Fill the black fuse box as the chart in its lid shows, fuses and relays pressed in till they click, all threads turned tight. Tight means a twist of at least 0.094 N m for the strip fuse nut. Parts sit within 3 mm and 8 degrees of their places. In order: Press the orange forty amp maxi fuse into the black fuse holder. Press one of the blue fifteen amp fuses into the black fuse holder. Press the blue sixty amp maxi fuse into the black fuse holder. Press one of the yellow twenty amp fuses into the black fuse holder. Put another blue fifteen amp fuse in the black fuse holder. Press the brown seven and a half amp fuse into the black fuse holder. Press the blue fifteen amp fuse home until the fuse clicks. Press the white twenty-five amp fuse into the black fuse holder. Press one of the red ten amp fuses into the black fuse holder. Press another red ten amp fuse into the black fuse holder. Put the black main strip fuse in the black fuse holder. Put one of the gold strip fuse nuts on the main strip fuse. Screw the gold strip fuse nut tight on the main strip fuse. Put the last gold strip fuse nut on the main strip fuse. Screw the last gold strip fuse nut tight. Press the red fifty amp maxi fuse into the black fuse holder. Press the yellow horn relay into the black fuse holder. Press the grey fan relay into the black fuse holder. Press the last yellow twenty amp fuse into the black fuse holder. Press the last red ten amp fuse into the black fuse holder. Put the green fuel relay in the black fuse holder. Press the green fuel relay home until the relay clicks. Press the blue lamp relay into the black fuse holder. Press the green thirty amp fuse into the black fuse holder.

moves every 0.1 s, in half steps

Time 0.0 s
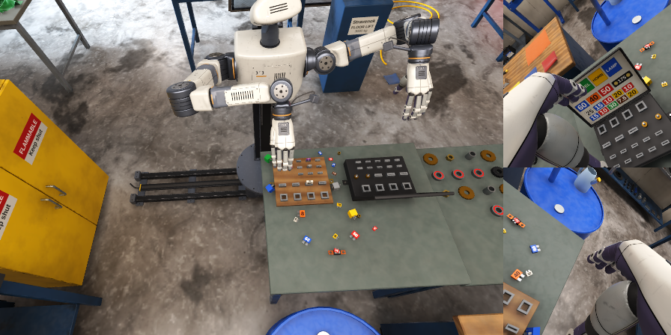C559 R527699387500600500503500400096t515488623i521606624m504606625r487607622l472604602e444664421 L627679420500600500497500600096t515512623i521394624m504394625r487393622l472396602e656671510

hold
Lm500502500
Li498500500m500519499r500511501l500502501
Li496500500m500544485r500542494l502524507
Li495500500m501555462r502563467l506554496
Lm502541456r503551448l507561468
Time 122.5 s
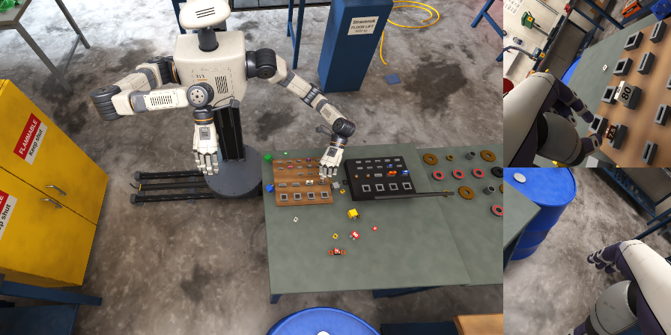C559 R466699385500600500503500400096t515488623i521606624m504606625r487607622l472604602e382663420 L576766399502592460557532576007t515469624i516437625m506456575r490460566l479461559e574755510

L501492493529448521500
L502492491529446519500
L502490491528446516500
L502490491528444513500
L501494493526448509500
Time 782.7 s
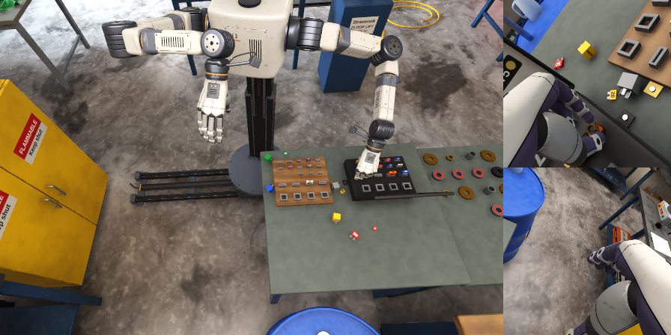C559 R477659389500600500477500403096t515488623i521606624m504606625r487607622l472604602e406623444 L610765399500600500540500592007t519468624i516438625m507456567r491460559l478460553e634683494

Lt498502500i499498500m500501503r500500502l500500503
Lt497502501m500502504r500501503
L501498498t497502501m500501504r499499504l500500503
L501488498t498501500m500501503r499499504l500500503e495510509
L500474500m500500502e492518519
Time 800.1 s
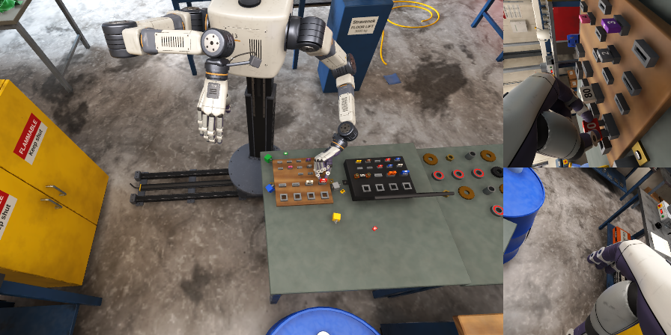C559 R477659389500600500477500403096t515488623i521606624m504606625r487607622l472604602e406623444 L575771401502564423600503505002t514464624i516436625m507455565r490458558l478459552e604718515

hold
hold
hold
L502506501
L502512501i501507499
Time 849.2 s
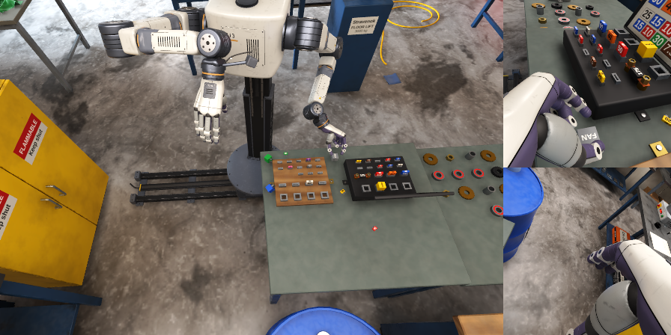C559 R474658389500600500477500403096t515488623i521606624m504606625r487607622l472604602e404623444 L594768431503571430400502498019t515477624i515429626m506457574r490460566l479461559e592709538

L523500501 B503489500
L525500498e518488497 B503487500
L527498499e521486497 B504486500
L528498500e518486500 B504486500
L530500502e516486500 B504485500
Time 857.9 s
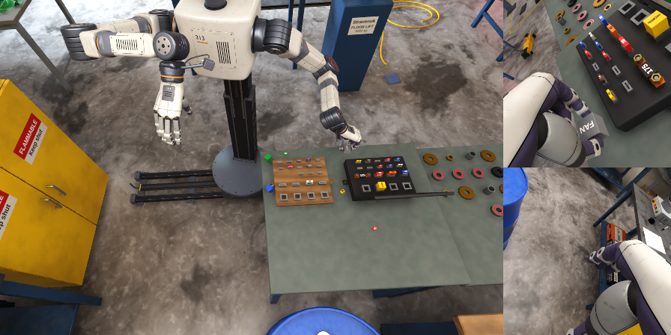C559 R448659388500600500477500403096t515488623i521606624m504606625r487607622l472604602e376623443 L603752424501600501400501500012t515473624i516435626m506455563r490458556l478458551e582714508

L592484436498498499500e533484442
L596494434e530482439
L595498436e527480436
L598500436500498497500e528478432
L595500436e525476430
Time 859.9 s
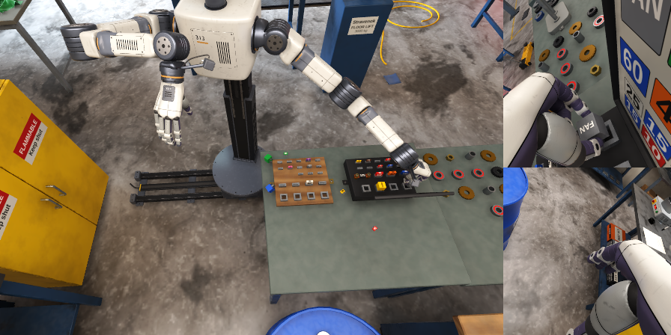C559 R448659388500600500477500403096t515488623i521606624m504606625r487607622l472604602e376623443 L662760386503600499400503496012t515473624i516435626m506455563r490458556l478458551e591699455

L500506500486498504500
L500510503486498504500
L500512503492498504500
L499516502t503485496r500499500
L498516499
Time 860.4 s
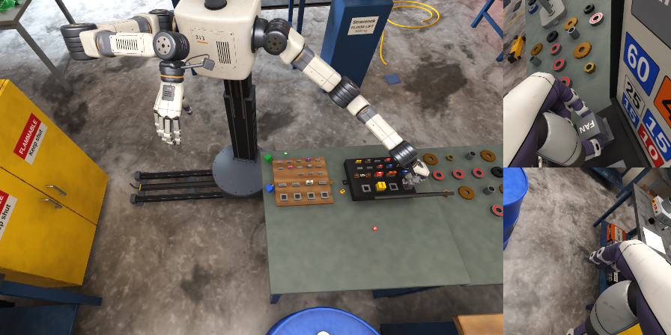C559 R448658388500600500477500403096t515488623i521606624m504606625r487607622l472604602e376623443 L662762386501600491400500495012t515473624i516435626m506455563r490457556l478458551e591701458

L500514500
hold
hold
hold
L502512501502500501500t502477492i503522492m500500501l500500501
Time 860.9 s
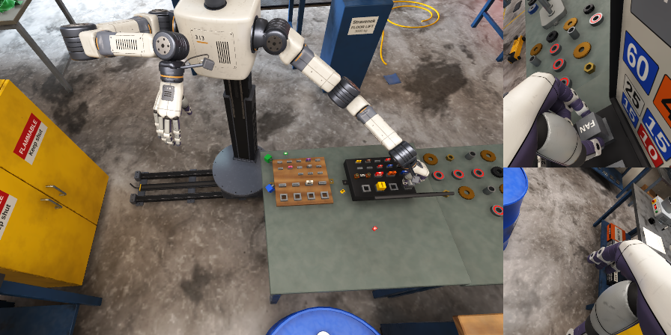C559 R448659388500600500477500403096t515488623i521606624m504606625r487607622l472604602e376623443 L662763386501600491400500495012t516473624i516435626m506455563r490457556l478458551e591701457

Lt503469488i505529488
Lt503469488i505529487
L503510500i506530487m500500499
L503516503502500501500l501500500
L502520504
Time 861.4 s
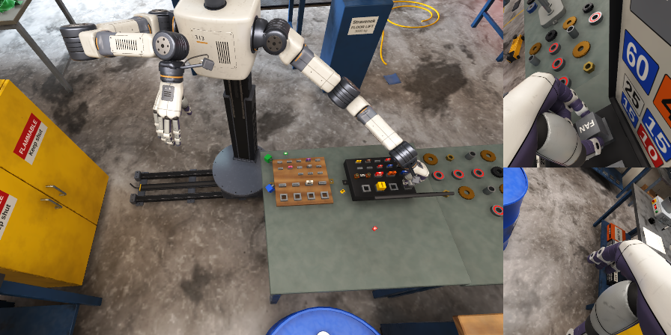C559 R447659388500600500477500403096t515488623i521606624m504606625r487607622l472604602e376623443 L662763386500600491400500495011t516472624i515436625m506455562r490457556l478458551e590701457

L500526503
L502530501
hold
L502528504503500503500
hold
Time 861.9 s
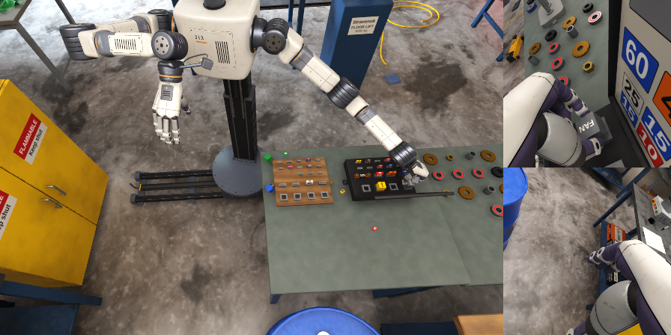C559 R447658388500600500477500403096t515488623i521606624m504606625r487607622l472604602e376623443 L662764386500600491400500495011t516472624i515436625m506455562r490457556l478458551e590701456

hold
L500516500503500500500t502472490i505528489
L498506499501500498500t501480494i503520493
L500504497t500493498i501507498
Lt500501500i500499500
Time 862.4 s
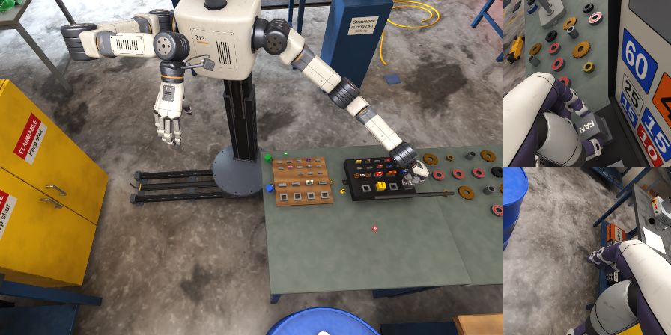C559 R448659388500600500477500403096t515488623i521606624m504606625r487607622l472604602e376623443 L662763386501600491400500495013t515474624i515435625m506455562r490457556l478458551e590701457

L500504500500500500500t500503500i500497500
Lt501504500i500495500
Lt500504500i500495500m500501505r500501502l500502502
Lt500502500m500501506r500502506l500501503
Lt499500500m500500506r500501505l501502505
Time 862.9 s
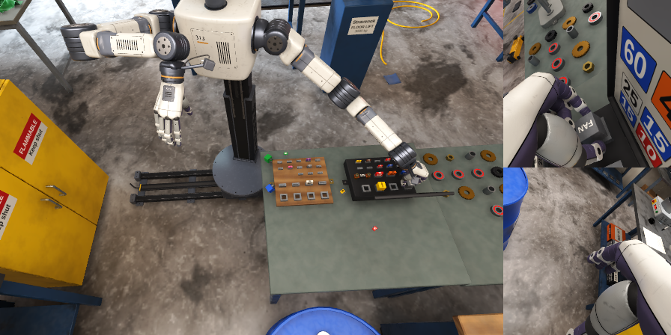C559 R448659388500600500477500403096t515488623i521606624m504606625r487607622l472604602e376623443 L662764386501600491400500495020t516478624i515429626m506456567r490459560l478459554e590701457

L499498502m500500506r500501503l500501503
L499486502m500500502r500500502
L500472500i500501500m500500502r500500502l500500502
L501462498503500500500m500500502r500500502
L498458499507502501500t500495500i500507500m500500504r500501503l501501503
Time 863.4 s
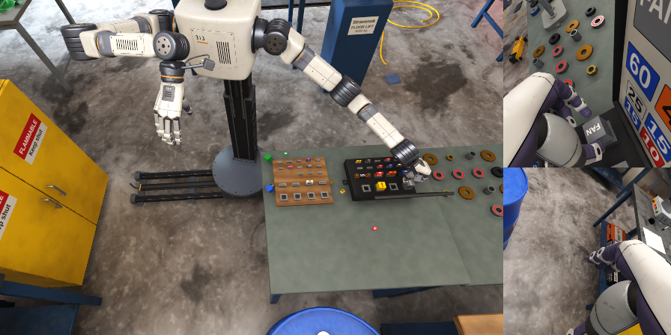C559 R448659388500600500477500403096t515488623i521606624m504606625r487607622l472604602e376623443 L662758386501600493400500495019t515477624i515429626m506457572r490459564l478460558e592700459

L500468497512504502500t500489500i501513500
L498482499513504500500t500489500
L498494499510502501500t500494500
Lt500497500
Lt500500499i500503499
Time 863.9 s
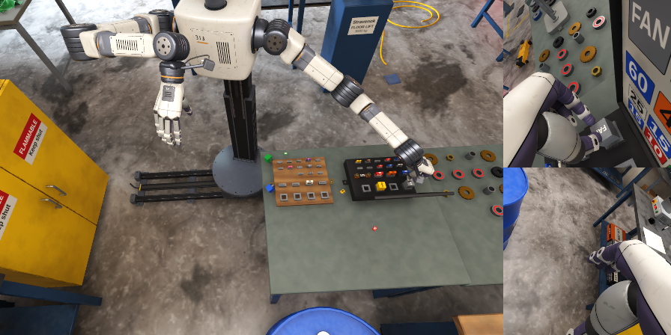C559 R448659388500600500477500403096t515488623i521606624m504606625r487607622l472604602e376623443 L661754386500600500400500498002t515466624i516442626m506456574r490460566l479461559e592697456

Lt501495499i501507498m500500498r500500499l500499499
L502502501t500499500i500502499m500500499r499500500l500499500
L502512501t500494499i501505498m500500498r500500499l500500499
L502524501499498502500t500490497i501508497m500500497r500500497l500500497
L500530500t499501501i499495502m500500501r500500501l500500501
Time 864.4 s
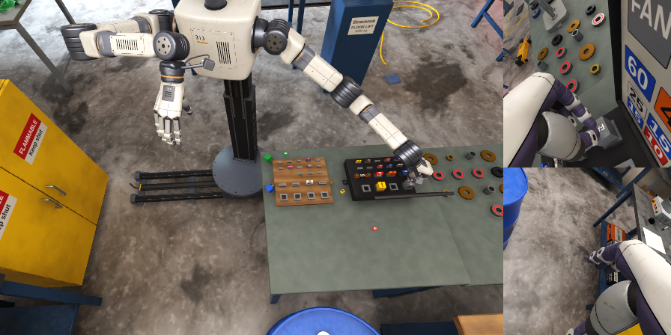C559 R448659388500600500477500403096t515488623i521606624m504606625r487607622l472604602e376623443 L662757386499600500400499497000t515460623i517449623m507456571r490460564l479461557e592698455

L499528502502500501500i499493502
L497528503503500503500r500500502l500500502
L495538506505500504500t500504501i499494501
L498546506505500504500t500505501i499494502
L498552506506500505500t500506501i499493502
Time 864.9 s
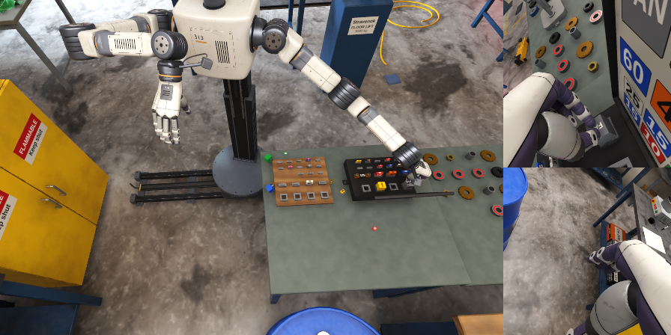C559 R447658389500600500477500403096t515488623i521606624m504606625r487607622l472604602e376623443 L661759386499600500400499497000t516462623i517446624m506456574r490460566l478461559e590698452

L498548506i498493503
Lt500504501i499494502
Lt500497500i499500500m500500499r500500499l501500499
Lt501491498i501505498m500500497r500500497l501500497
L496546505505498504500t501490497i501507497
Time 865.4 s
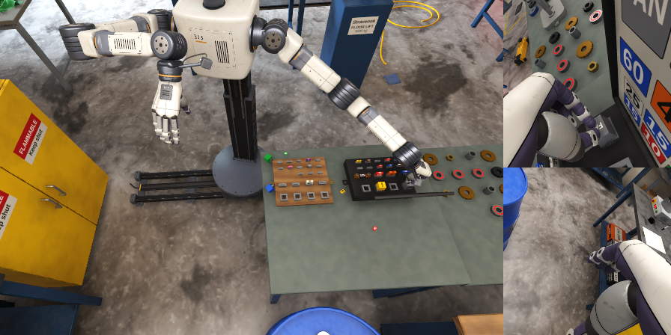C559 R446658389501600500477500403096t515488623i521606624m504606625r487607622l472604602e376623443 L661760386498600501400498497000t516461623i517447623m507456572r490460564l479461557e590697451

L499534504503498503500m500500497r500500497l501500497
L503518503500500500500i501504498m500500497r500500497l501500498
L506498499498500499500i501504499m500500497l500500498
L507480498i501505499m500500497r500500497l500500498
L504464498498500499500i501505498m500500497l500500498
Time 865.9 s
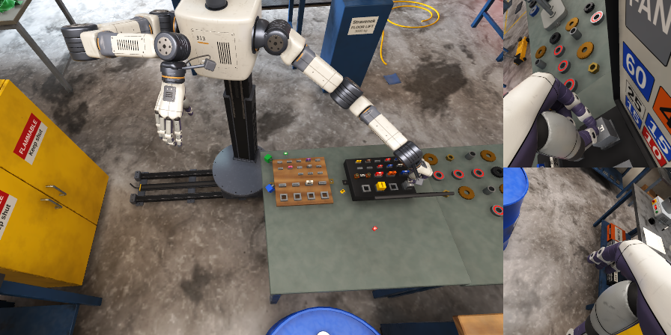C559 R449659388500600500477500403096t515488623i521606624m504606625r487607622l472604602e377623443 L662758386499600500400499497000t516459622i517448624m507456568r490460560l479461554e591698455

L497460500t499506502i498494502m500500506r500500505l500500504e514484514
L496474502
Li499495502r500499504
L501502498500500500500r500500502l500500502
Lr500500501
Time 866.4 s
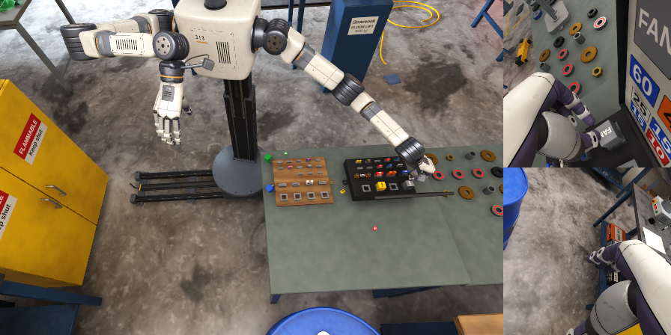C559 R448658388500600500477500403096t515488623i521606624m504606625r487607622l472604602e376623443 L662753386499600499400499497000t515464624i516442626m507456574r491460565l479461559e593696457

L500500500t500502500i500499500l500500501
L493482502497496497500
L483464504492492494500
L450468510486486491500
L412482515482482490500
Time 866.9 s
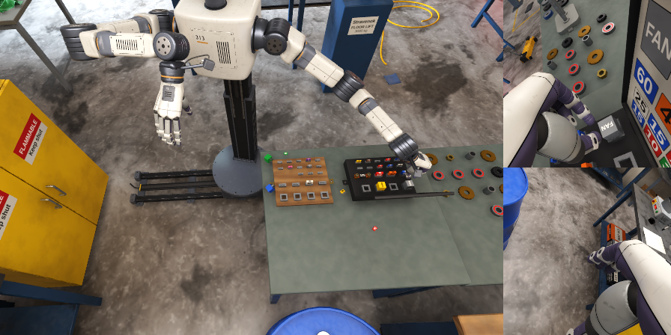C559 R448659388500600500477500403096t515488623i521606624m504606625r487607622l472604602e376623443 L654747387505600492401504489002t515466624i516441626m507456574r490460566l478461559e594698463

L391496521479482491500
L383500522478480489500
L383502522479480491500e469554547
L382502519478482492500e465550536
L381504518477482494500e459550531
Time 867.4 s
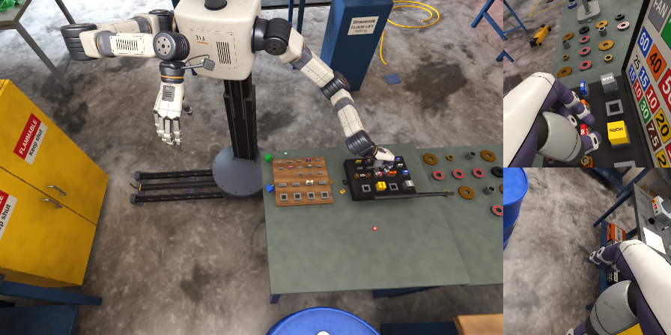C559 R448659388500600500477500403096t515488623i521606624m504606625r487607622l472604602e377623443 L624746391518595474405510471002t515466624i516441626m507456574r490460566l479461559e587712478

L382504519478482495500e454548521
L382506519478482495500e450548516
L384510518475482495500e446548515
L396534515473480495500e438550518
L415564515471480494500e431548523
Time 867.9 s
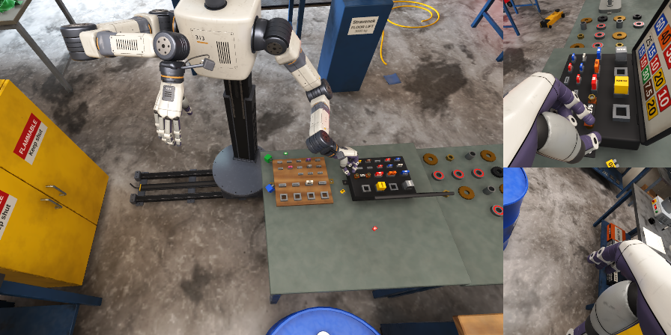C559 R448659388500600500477500403096t515488623i521606624m504606625r487607622l472604602e377623443 L596751395529585457412506453002t515466624i516441626m507456574r490460566l479461559e574725484

L448592509471482494500e437540528
L481602505474484497500e451528524
L496586502483490499500
L499558502492496501500
L500530500
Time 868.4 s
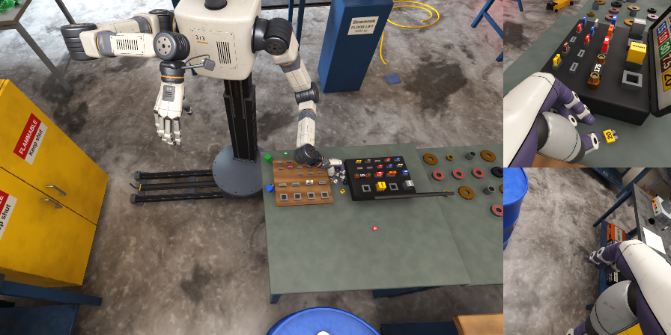C559 R448659388500600500477500403096t515488623i521606624m504606625r487607622l472604602e376623443 L591771395536577447417500444002t515466624i516441626m507456574r490460566l479461559e562732488

L500510500500500500500
hold
hold
L508508491
L515516479
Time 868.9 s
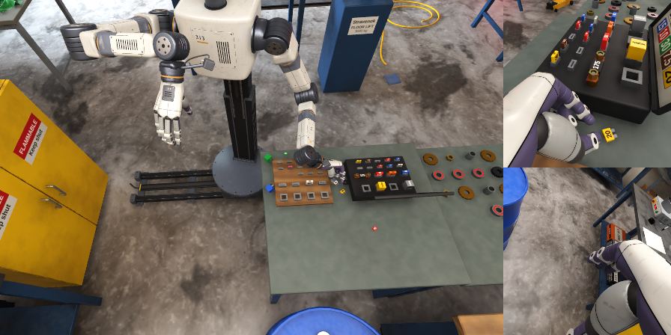C559 R448658388500600500477500403096t515488623i521606624m504606625r487607622l472604602e376623443 L592773394536577447417500444002t515466624i516441626m507456574r490460566l479461559e561732488

L520524473
L519528471
L513528482
L505524494
L500514500
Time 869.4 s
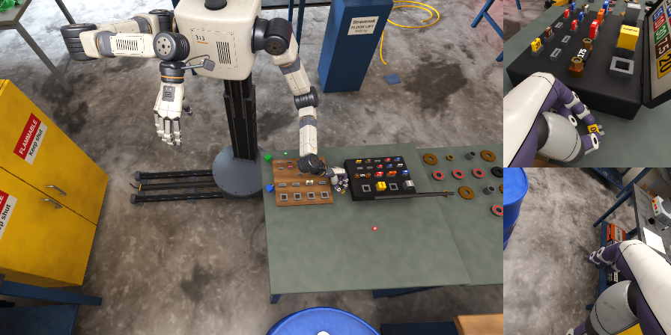C559 R448659388500600500477500403096t515488623i521606624m504606625r487607622l472604602e376623443 L596780390536577447417500444002t515466624i516441626m507456574r490460566l479461559e560733482

hold
hold
Lt500496500i501506500
hold
Lt500496500i501507499
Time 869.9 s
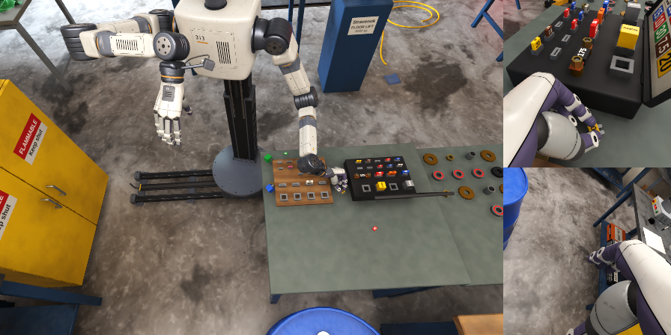C559 R448659388500600500477500403096t515488623i521606624m504606625r487607622l472604602e376623443 L596780390536577447417500444000t516464624i517445626m507456574r490460566l479461559e560733482

Lt499495500i500506499
Lt499496500i499501500
Lt499497499i500504499
Lt500493497i502510496m500500498r500499498l500500498
Lt501488495i503514494m500500497r500500497l501500497
